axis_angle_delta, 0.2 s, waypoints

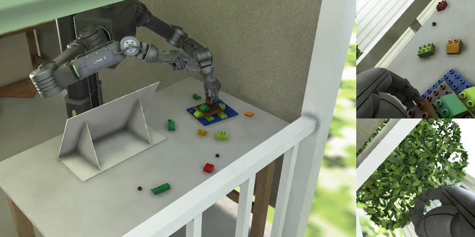R 472 -341 416, 48 13 -87, 84 22 50, 0, tips 28 65 79, 24 92 102, 5 34 54, -8 32 50, -18 31 46. L 496 76 79, 0 0 -100, -71 70 0, 26, tips 13 -20 104, 19 -58 105, 5 -58 105, -8 -35 47, -18 -35 43. Base. Camera 806 -1604 1077, -22 81 -55, 96 27 0

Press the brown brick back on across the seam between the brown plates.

right position: 0.0 0.0 0.0; thumb: 0.0 0.0 0.0; index: 0.0 0.0 0.0; middle: 0.0 0.0 0.0; ring: 0.0 0.0 0.1; little: 0.0 0.0 0.0
left position: 0.2 0.0 -0.4; rotation: -0.18 -0.85 0.50 0.6; gripper: 1.1; thumb: 0.3 -2.9 -1.1; index: -0.2 1.6 -0.5; middle: 0.0 1.5 -0.6; ring: 0.0 0.0 0.0; little: 0.0 0.0 0.0
base: 0.0 0.0 0.0
